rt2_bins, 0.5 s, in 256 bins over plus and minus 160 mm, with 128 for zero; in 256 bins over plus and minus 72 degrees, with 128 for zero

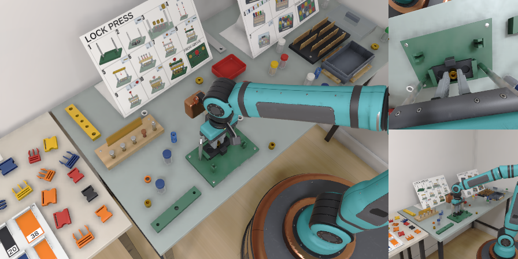R 495 28 44, 0 0 -100, 35 94 0, 18. Camera 304 525 949, 26 -47 -84, -88 -48 0

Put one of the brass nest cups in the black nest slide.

0 128 128 127 128 128 128 189
